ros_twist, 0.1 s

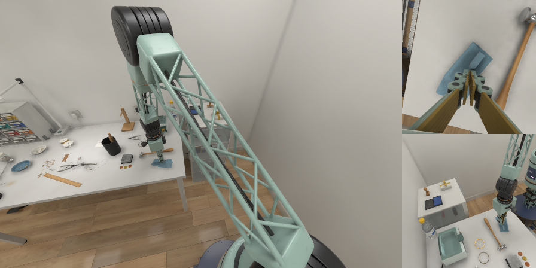R 707 365 26, 0 0 -100, 99 16 0, 2. Camera 62 194 829, 73 -14 -67, -19 -98 0

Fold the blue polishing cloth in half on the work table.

twist: {linear: {x: -0.008, y: 0.003, z: 0.040}, angular: {x: 0.00, y: 0.00, z: -0.26}}
gripper: {position: 0.000}
